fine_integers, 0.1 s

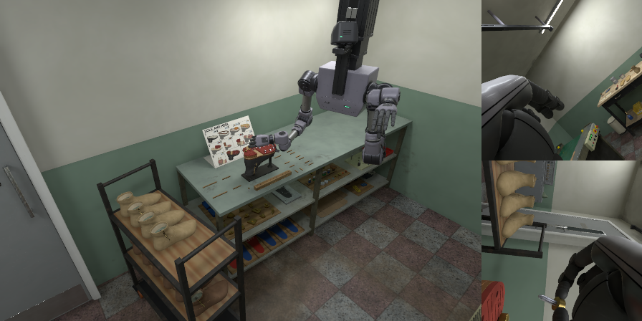R 343 -452 273, 7 -91 -40, 95 -6 31, 2, tips 15 32 109, 22 55 110, 5 44 64, -12 42 57, -28 39 52. L 514 340 673, 63 20 -75, -77 -1 -64, 96, tips 15 12 123, 26 -105 124, 5 -106 125, -16 -106 122, -40 -102 103. Base. Camera 1676 587 1232, -65 -54 -54, -63 78 -3
34259,-45162,27304,16354,12511,-7336,232,1520,3244,10860,2158,5509,10980,500,4444,6439,-1165,4186,5734,-2753,3926,5207,51352,33954,67308,-18255,16742,-4565,9600,1503,1199,12309,2592,-10543,12444,500,-10619,12530,-1612,-10633,12168,-3972,-10202,10318,0,0,0

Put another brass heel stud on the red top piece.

32677,-45443,25618,15313,12789,-8134,48,1624,3678,10717,2165,5068,10743,500,4452,6440,-1154,4189,5727,-2713,3856,5263,51350,33936,67302,-18254,16739,-4569,9600,1500,1196,12309,2592,-10541,12444,500,-10617,12530,-1612,-10633,12168,-3972,-10201,10319,-9,1,1
